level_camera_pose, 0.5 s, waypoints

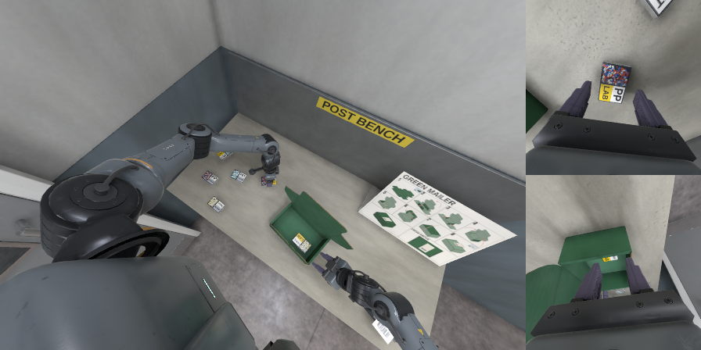R 238 814 -36, -35 87 36, -72 0 -69, 44. L 33 886 369, 0 100 0, -7 0 100, 75. Base. Camera 941, 0 92 40, 100 0 0
R559703241465587536428500431044 L508722342500600500493500600075 B500500500

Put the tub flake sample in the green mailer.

L508731342500600501493499600075
